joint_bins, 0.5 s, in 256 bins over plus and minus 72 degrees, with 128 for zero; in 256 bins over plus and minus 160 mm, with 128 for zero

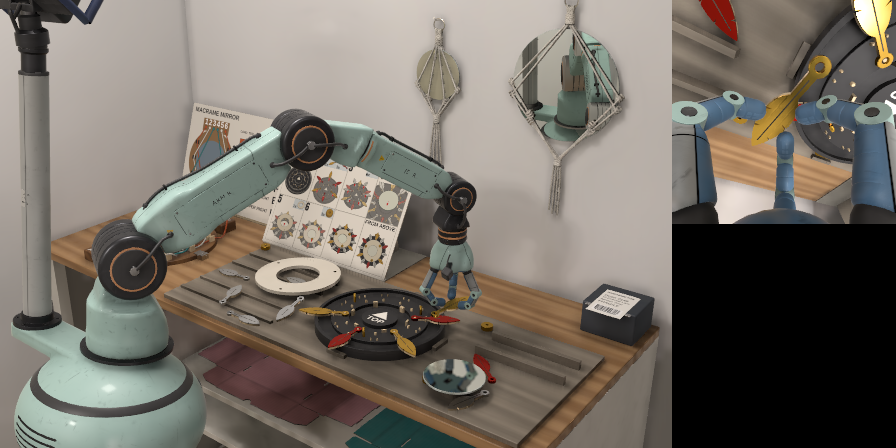R joints 30 49 65 5 57 -118, 540 -317 98, 2 -1 -100, 7 100 -1, 30, tips 0 -27 134, 18 10 132, -17 12 131. Torso joints 259. Base. Camera -853 -1163 950, 71 59 -38, 63 -77 -2

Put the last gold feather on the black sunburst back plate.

106 132 119 124 131 136 28 128 128 127 129 128 128 127 128 129 128 128 128 128
